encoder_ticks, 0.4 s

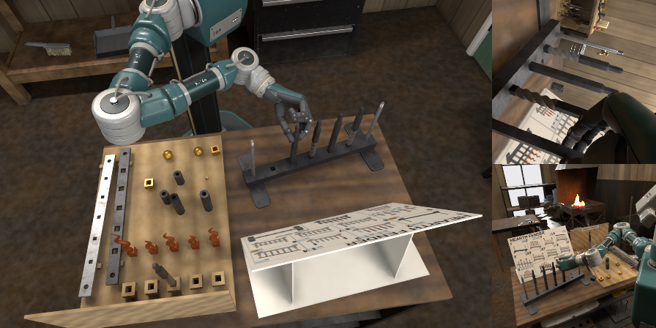R joints 90 57 -97 139 15 -76 17, 524 -139 150, 73 -51 -45, 57 82 -1, 6, tips 13 33 126, 21 54 125, 4 55 124, -10 40 66, -21 39 60. Torso joints 565. Base. Camera 799 -569 823, -39 36 -85, 72 70 -4
3073,2695,939,3627,2221,1181,2236,6,13,33,126,21,54,125,4,55,124,-10,40,66,-21,39,60,565,0,0,2048

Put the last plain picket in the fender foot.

3075,2695,942,3628,2226,1180,2233,0,12,35,126,21,53,125,4,54,124,-10,41,66,-21,39,60,565,0,0,2048
